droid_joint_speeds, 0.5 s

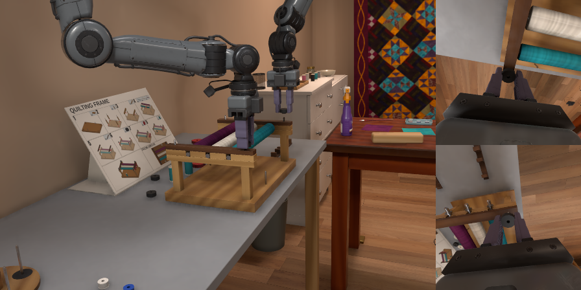R joints -2 84 -68 114 -23 -28 -22, 137 -434 1004, 0 0 -100, -85 -52 0, 28. L joints 0 -2 -100 84 -7 -86 -42, -37 -142 982, 0 0 -100, 52 -86 0, 29. Torso joints 746. Base. Camera -883 490 1262, 81 -53 -26, -56 -83 -6

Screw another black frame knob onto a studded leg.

[0.00, -0.07, -0.01, -0.08, 0.02, 0.00, -0.04, 1.00, 0.00, 0.00, 0.00, 0.00, 0.00, 0.00, 0.00, 1.00, 0.000, 0.000, 0.000, 0.000]
